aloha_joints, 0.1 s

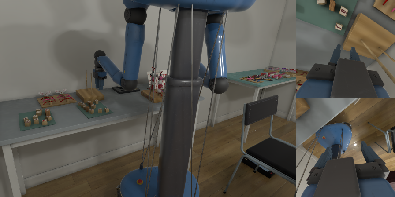R joints 0 -35 142 0 -107 0, 219 -216 93, 0 0 -100, 0 -100 0, 94. L joints 34 0 118 1 -112 93, 377 410 108, 9 5 -99, 80 59 10, 32. Torso joints 692. Base. Camera -971 382 512, 91 -23 -34, -22 -97 6
[0.588, -0.007, 2.067, 0.013, -1.957, 1.627, 0.34, 0.003, -0.603, 2.477, 0.002, -1.873, -0.002, 1.00, 0.692, 0.000, 0.000, 0.000]

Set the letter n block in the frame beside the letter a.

[0.788, -0.029, 2.086, 0.002, -1.957, 1.482, 0.34, 0.001, -0.602, 2.477, 0.002, -1.873, 0.000, 1.00, 0.692, 0.000, 0.000, 0.000]
